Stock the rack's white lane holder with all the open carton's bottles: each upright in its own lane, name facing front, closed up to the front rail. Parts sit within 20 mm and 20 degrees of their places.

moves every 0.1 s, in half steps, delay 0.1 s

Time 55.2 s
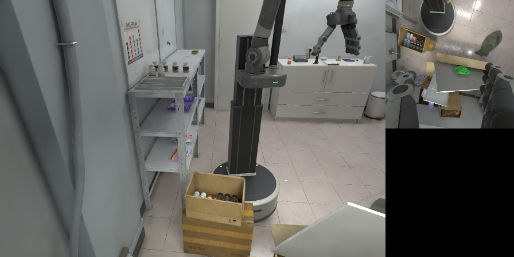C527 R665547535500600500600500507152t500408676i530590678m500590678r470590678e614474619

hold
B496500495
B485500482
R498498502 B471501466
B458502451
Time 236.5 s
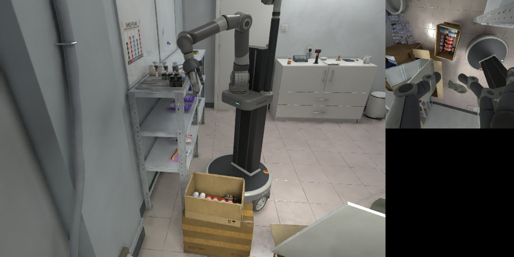C527 R504608580524595480505519598040t500467676i530625656m500530678r470624657e573519640

R515614441492462505500e488532423
R512618449492462505500e484536424
R510620453490462505500
R510622455490464503500
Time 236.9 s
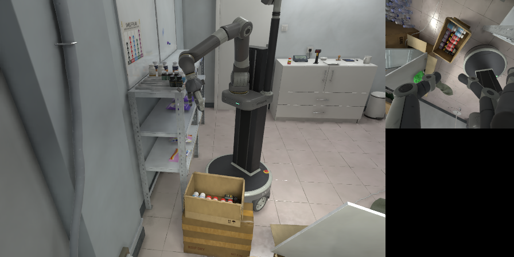C527 R508633567527595483475524594040t500467676i530625656m500530678r470624657e571527622

R510622455490464503500
R512620453490462505500
R512620453490464505500
R512620455490466503500
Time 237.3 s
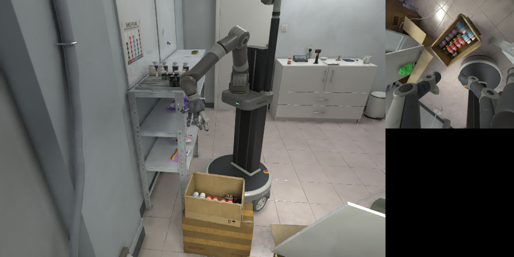C527 R511659556530594485448530580040t500467676i530625656m500530678r470624657e564538607

R512622455490466503500e471572437
R514622455490466503500
R516622453490468503500
R516622455490468503500
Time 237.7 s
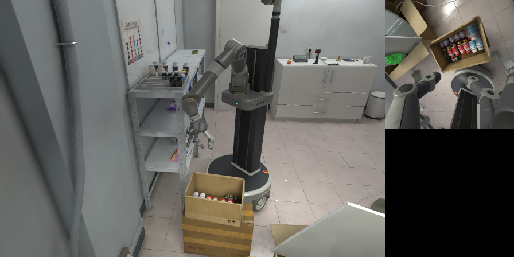C527 R515685546533593487428534561040t500467676i530625656m500530678r470624657e557553593

R514622455490470503500
R516622455490470503500
R514622455490470501500
R513622457490470501500
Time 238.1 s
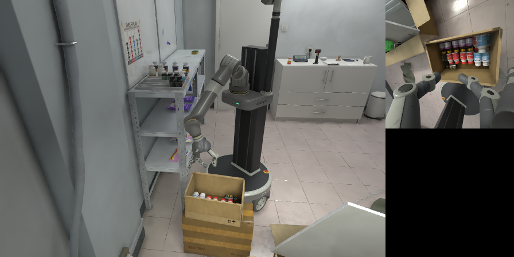C527 R519712535535593490416536539040t500467676i530625656m500530678r470624657e551573583

R509616469490478501500e482600474
R506610480492486501500e483594483
R501602490496492502500
R496596498
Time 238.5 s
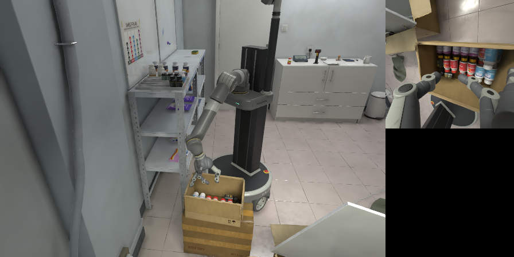C527 R522736528537592491411538524040t500467676i530625656m500530678r470624657e546595577

R494592504
R492588505
R479570508498502502500
R467550511
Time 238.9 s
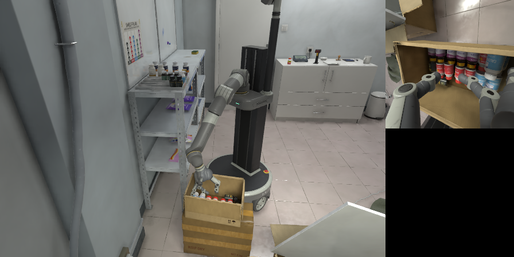C527 R522755528537592492410538523040t500467676i530625656m500530678r470624657e542613577

R473526510
R490510505
hold
hold
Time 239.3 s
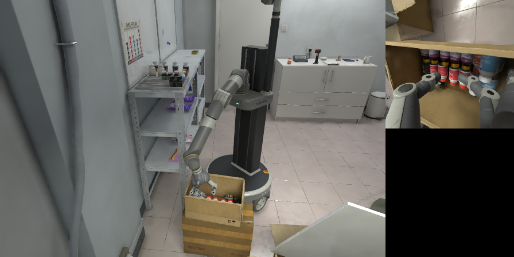C527 R517760530537593491410538523040t500467676i530625656m500530678r470624657e539620579

hold
R500524500
R500548502
R500552504
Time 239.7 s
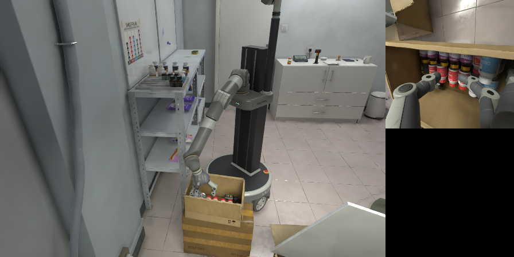C527 R517762529536593490410538523040t500467676i530625656m500530678r470624657e539622579

R500538500
R504528498
R510522499
R523510494
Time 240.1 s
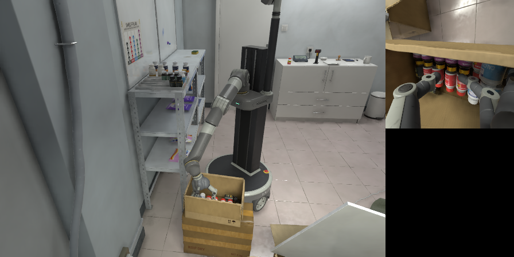C527 R518772530537593491410538523040t500467676i530625656m500530678r470624657e538632581

R533502493i500499501
R535500491
R531500492
R529500492
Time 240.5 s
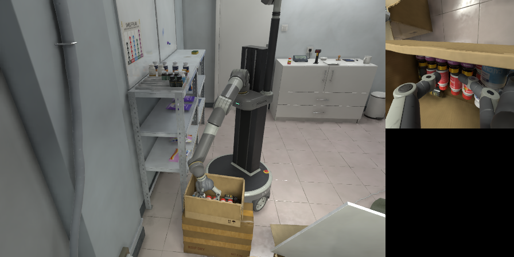C527 R524773528536593491410537523040t500467676i530626656m500530678r470624657e541632580

R527496492e521492490
R518474495
R510450499
R502442500
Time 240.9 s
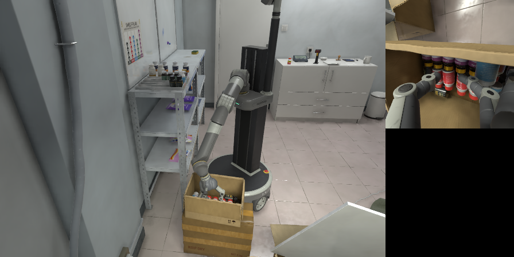C527 R529769527536593490410538523040t500467676i530625657m500530678r470624657e545628577

R500450500
R500470500
hold
hold
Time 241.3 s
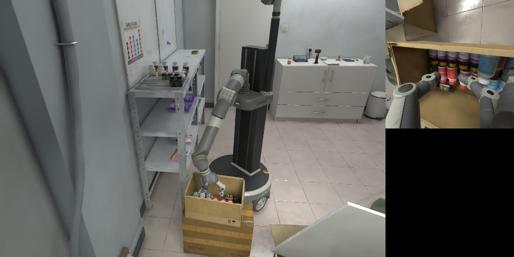C527 R529760527536593490410537523040t500467676i530625657m500530678r470624657e546617576

hold
R500470500
R500438500
R500412498
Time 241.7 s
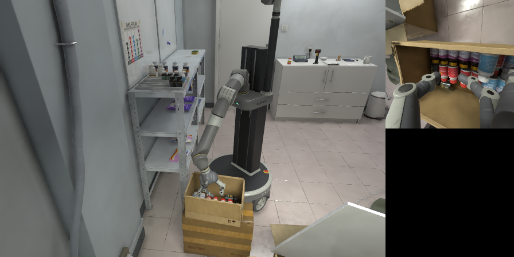C527 R529758527536593491410538523040t500467676i530625657m500530678r470624657e546615576

R500406500498494502500
R496428502494476506500
R491462507487458509500
R489488507485448511500e496480506
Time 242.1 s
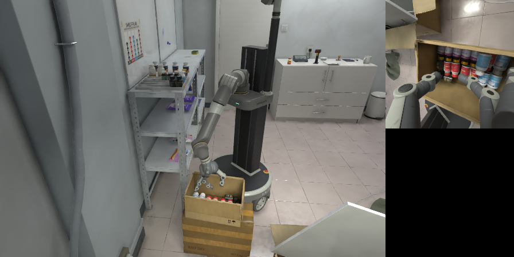C527 R529739527534593490407535511040t500467676i530625657m500530678r470624657e548597576

R487498509485444513500e500490502
R491500507485444513500e496490504
R489500507487446513500
R487500507487446513500
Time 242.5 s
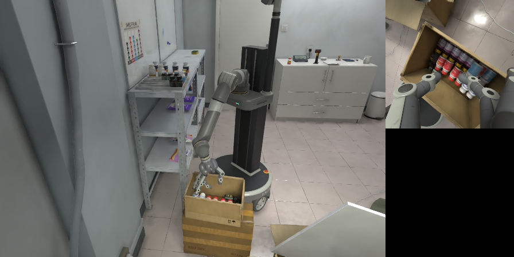C527 R526739529529595492409525467040t500467676i530625657m500530678r470624657e547594577

R489502509489444513500
R489502509489444513500
R489500507489444511500
R487500507491444511500
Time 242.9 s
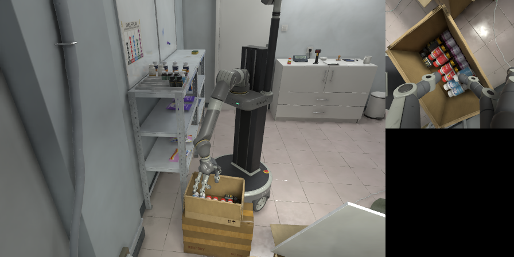C527 R524739530523597494426513434040t500467676i530625657m500530678r470624657e545591579

R489502507493446511500
R491502507493446511500
R489500509493444511500
R487500509495444512500
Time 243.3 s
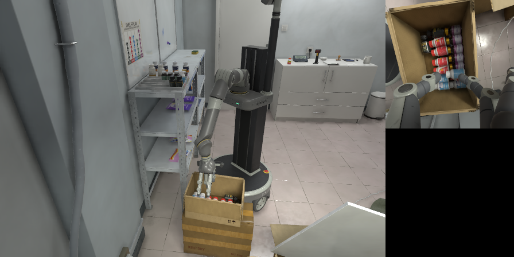C527 R521740532516599496465502406040t500467676i530625657m500530678r470624657e543590580

R489502507495444512500
R489502507497444510500
R489500509497444510500
R489500507497442510500e504496498
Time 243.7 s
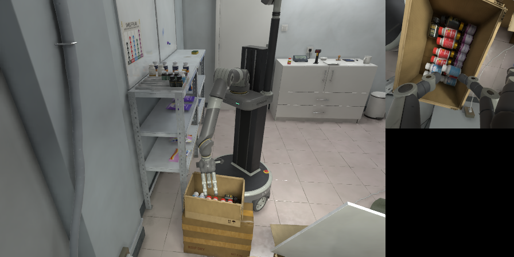C527 R518740534509600498508498400040t500467676i530625657m500530678r470624657e541588581

R489502507499444510500
R489502507501444510500
R489502507501444510500
R489500507501444508500
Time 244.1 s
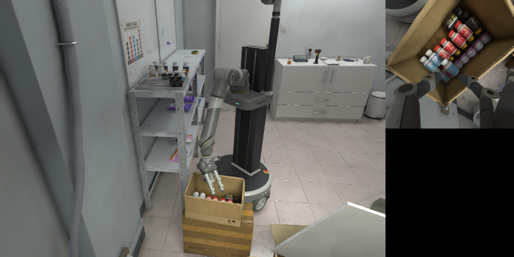C527 R516740536502600500550499414040t500467676i530625657m500530678r470624657e542588581

R489502509503442508500
R489502509505442508500
R491502507505444508500
R489506507505446508500
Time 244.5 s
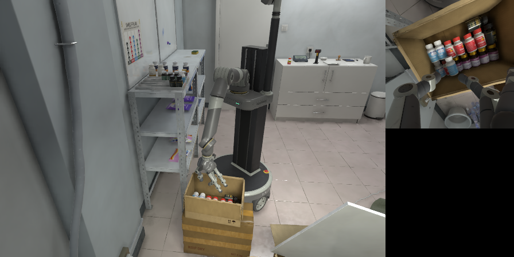C527 R513741537495600502583505444040t500467676i530625657m500530678r470624657e541587581

R489518507505448508500
R494548506504464504500
R498576502502484502500
R498590500
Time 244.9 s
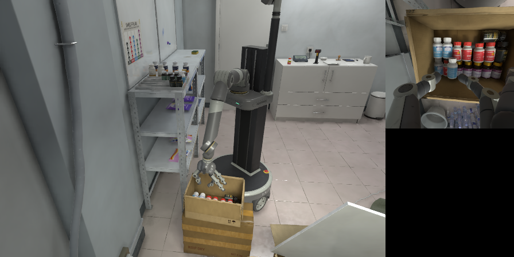C527 R512748539490599503596510473040t500467676i530625657m500530678r470624657e541591580

R500586500
R500574502
R500558500
R500534500
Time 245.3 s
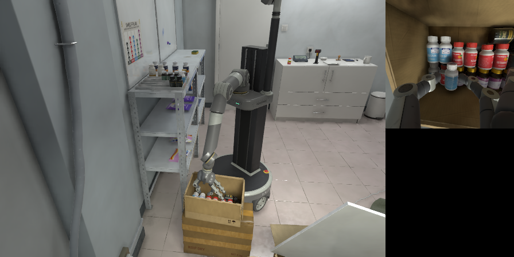C527 R511766539490599504596511474040t500467676i530625657m500530678r470624657e540609578

hold
hold
R500498500500498500500
hold
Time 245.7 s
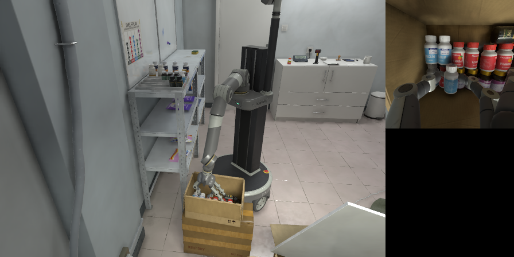C527 R511769539490599503596511474040t500467676i530625657m500530678r470624657e540613578

hold
R500520500
R500540500
R502548502
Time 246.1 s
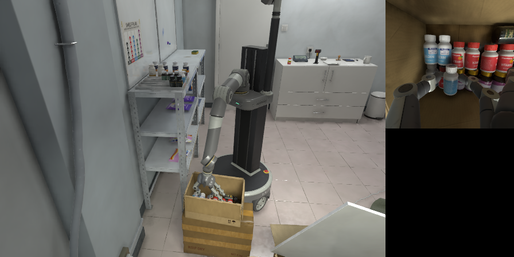C527 R511771539490599503596511475040t500467676i530625657m500530678r470624657e540614578

R502544500
R500534500
R500524500
R500518500
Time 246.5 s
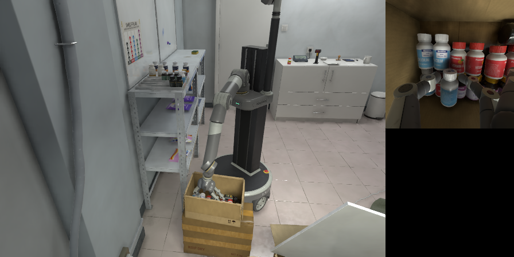C527 R511780539490599504596511474040t500467676i530625657m500530678r470624657e540624579

R500516500
R500510500e508508499
hold
hold
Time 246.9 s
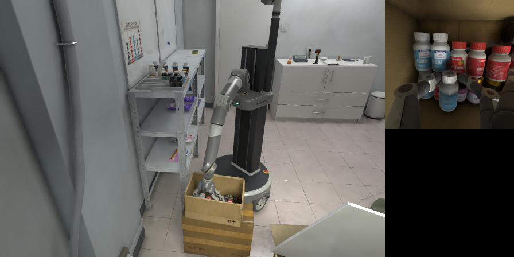C527 R512783539490599503596510474039t500467676i530625657m500530678r470624657e541628579

hold
Rt500505500m500496500
hold
Rt500505500m500495500
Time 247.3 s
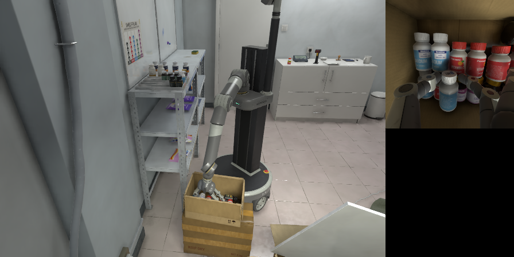C527 R512783539490599503596510475037t500469676i530625657m500529678r470624657e541628579

Rt500499500m500495500
Rt500499500m500495500
Rt500501500m500499500
Rt500505499i500497502m500496499r500497502
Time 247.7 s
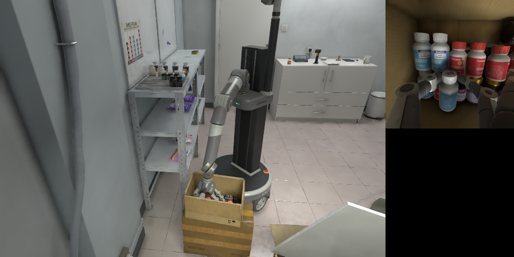C527 R512783539490599503596510475033t500470676i530625657m500526678r470624657e541627579

Ri500493506r500494505
R498490500502500500500i500493506r500493506
R496464496504500496500i500493505r500494505
R495442488511500491500i500493505m500495498r500492506
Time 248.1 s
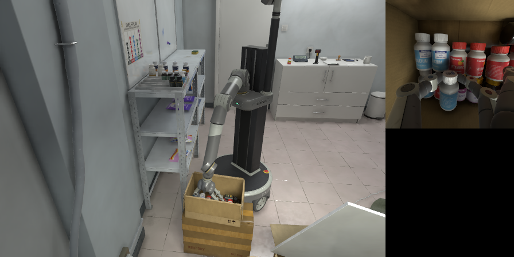C527 R512781539491599504596510475031t500472676i530618662m500526678r470619662e541627579

R494430479521502486500i500494504
R492422473524502482500
R489410467519502483500
R490402471511502489500
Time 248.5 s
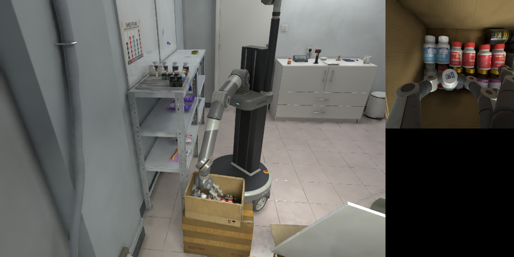C527 R511768535500599516597504475031t500472676i530612666m500526677r470612667e538622580

R494396479498500496500
R497394490488500501500
R500396498482500505500i500499501m500496499r500498501
R502406502478500504500
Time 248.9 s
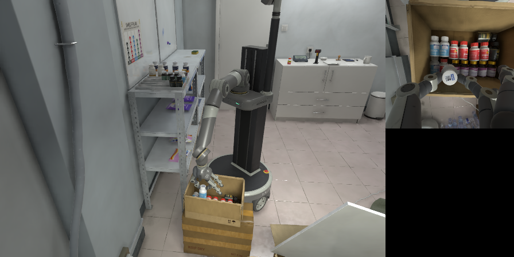C527 R509743531503599513597501475030t500472676i530612667m500526677r470612667e535605581

R502422504482500505500
R500444504488500503500
R502474500
R500494500
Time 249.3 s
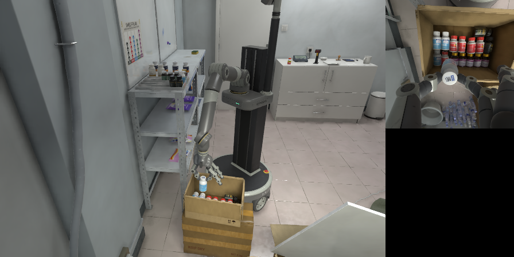C527 R509728531499600501597501475031t500472676i530611668m500526677r470610668e534582586

hold
hold
R495472510498508500500t500504499m500494499r500501499e506474506
R490442519498518500500t500507498i500497502m500490497r500498501
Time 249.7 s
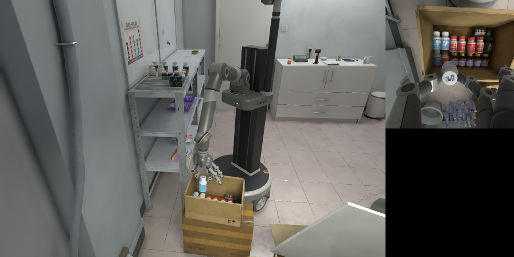C527 R509728531500600501597500474031t500472676i530611668m500526677r470610668e534582587

R486410529500526500500t500508498i500493504m500488497r500493504
R483394539500532498500i500492505
R481382541500536498500i500492505r500493504
R483376543502538498500i500493504r500493504
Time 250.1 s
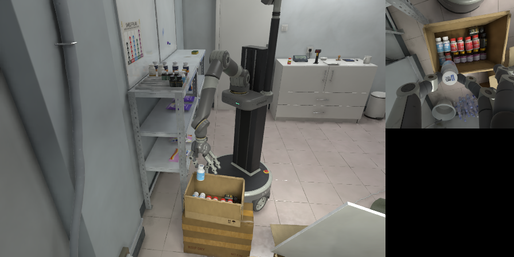C527 R507711537500600499591500458029t500472676i530605671m500525678r470605671e536566594

R483374543502538498500r500493504
R481374543502538498500r500494503e534420557
R481374543502540498500i500497501r500496502e538428555
R483376543502544498500e538434557
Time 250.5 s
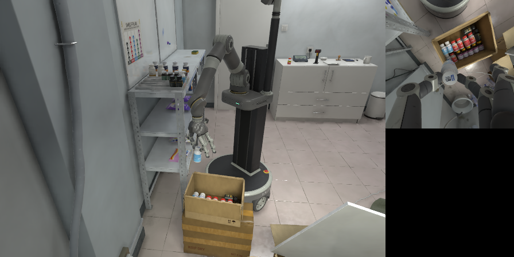C527 R502680547500600499572499431029t500472676i530599675m500525678r470597675e542546606

R481376543502552498500e540442557
R481376543502562496500i500498501r500499501e540450555
R483380541502568496500e538456549
R485388539502570496500
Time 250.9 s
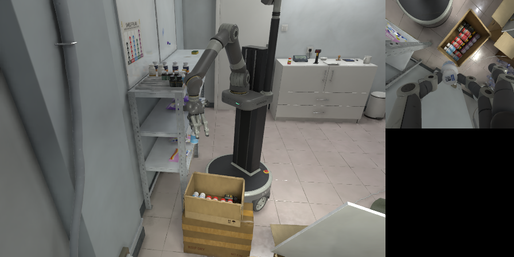C527 R498653557501600498537498407029t500473676i530596676m500525678r470595676e551533620

R485392537502572496500
R485392537502572498500
R485390537502572498500
R485392537502572496500
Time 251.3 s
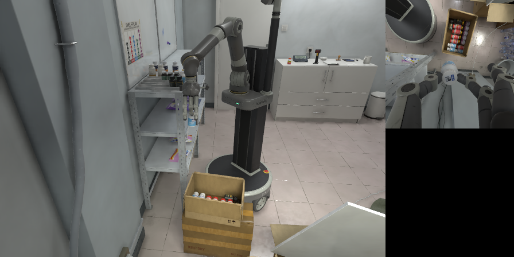C527 R495629565501600497484497401029t500473676i530595676m500525678r470595677e559525630

R483396539502572496500
R483404541502572496500
R484414547502572496500
R482424551504572496500
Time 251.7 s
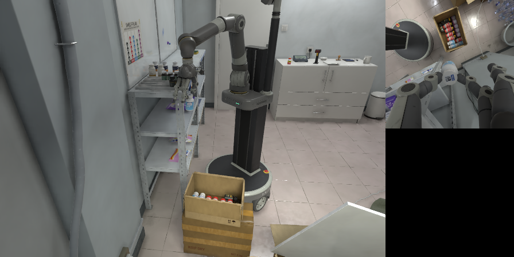C527 R491607574502600496435498424029t500473676i530595676m500525678r470595677e563521639

R480432553504572496500
R480438555502572496500
R479440557502572496500
R479440557502572496500
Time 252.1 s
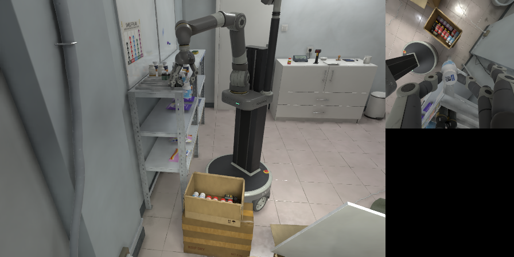C527 R487593586503600496405501470029t500473676i530595676m500525678r470595677e565519645

R480444555502572496500
R482448555502570498500
R479452559502570498500
R479458561502570496500
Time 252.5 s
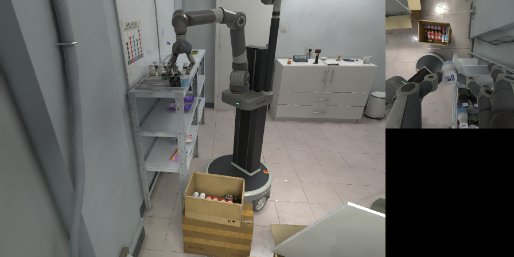C527 R483581598502600496403503525029t500473676i530595676m500525678r470595677e566518650

R477464558502572496500
R479468559504570496500
R479468559504570496500
R479472561502570496500
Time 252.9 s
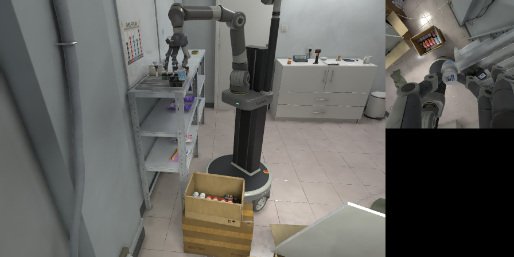C527 R478573611503600496431505572029t500473676i530595676m500525678r470595677e566517653

R479478561502570496500
R479484561502570496500
R479492561502572498500
R477496560502572498500
